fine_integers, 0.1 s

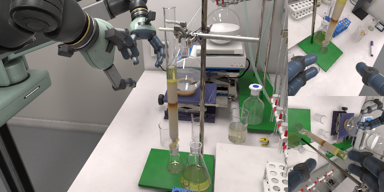R 716 -165 398, 21 73 -66, -18 69 71, 48, tips 0 -40 146, 12 26 147, -12 26 147. L 681 91 305, 28 -69 -67, -77 -58 27, 60, tips 0 40 146, 12 -37 147, -12 -37 147. Camera 899 -654 607, -27 83 -48, 96 26 -9
71595,-16528,39825,-1178,26397,11446,4837,0,-3950,14555,1152,2596,14658,-1151,2596,14659,68128,9053,30508,22498,-9587,7747,5970,0,4011,14601,1152,-3669,14689,-1152,-3669,14689

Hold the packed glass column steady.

72950,-16435,40990,-845,24469,13536,3532,0,-2734,14556,1152,2328,14658,-1151,2328,14658,68714,6765,29193,20313,-9914,10497,4281,0,3245,14446,1152,-2914,14532,-1152,-2914,14532
